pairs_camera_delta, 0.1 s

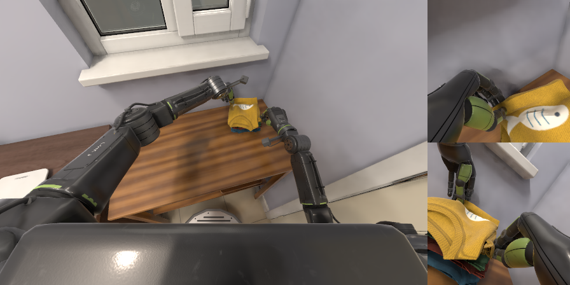R 231 -116 686, -17 -11 98, -13 -98 -13, 0, tips 13 42 125, 21 48 125, 4 49 125, -13 47 122, -28 49 109. L 93 -211 731, 40 42 82, 5 88 -47, 4, tips 16 -40 122, 21 -60 124, 5 -59 125, -12 -56 121, -28 -58 109. Base. Head 0 57. Camera 595, 0 -54 -84

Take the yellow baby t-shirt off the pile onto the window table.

R: position x=-3 y=+1 z=+0 rotation rx=+0.0 ry=+0.0 rz=+0.0 thumb thumb_x=+2 thumb_y=+7 thumb_z=-2 index index_x=-1 index_y=-4 index_z=-2 middle middle_x=+0 middle_y=-2 middle_z=-2 ring ring_x=+0 ring_y=+0 ring_z=+0 little little_x=+0 little_y=+0 little_z=+0 | L: position x=-2 y=+0 z=+0 grip=-4 thumb thumb_x=+0 thumb_y=-8 thumb_z=-3 index index_x=+0 index_y=+5 index_z=-2 middle middle_x=+0 middle_y=+3 middle_z=-1 ring ring_x=+0 ring_y=+0 ring_z=+0 little little_x=+0 little_y=+0 little_z=+0 | base forward=+0 left=+0 turn_left=+0.0
